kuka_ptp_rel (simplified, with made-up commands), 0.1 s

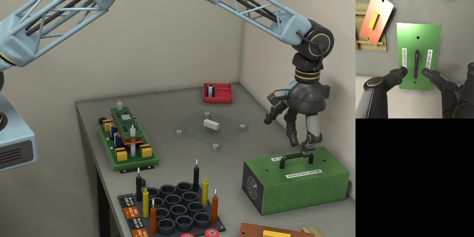R joints 39 48 20 75 -19 59 -92, 775 -380 159, -1 -4 -100, 22 97 -4, 35, tips 0 -31 176, 30 125 157, 0 28 178, -30 125 157. Torso joints 540. Base. Camera -179 -1329 922, 46 75 -47, 86 -52 2

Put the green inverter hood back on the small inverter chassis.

PTP_REL {A1 -0.03, A2 0.24, A3 -0.07, A4 0.09, A5 -0.07, A6 -0.32, A7 0.06}
GRIP(33.6)
SET_thumb({thumb_x 0.0, thumb_y 0.9, thumb_z 0.0})
SET_middle({middle_x 0.0, middle_y -2.3, middle_z -0.4})
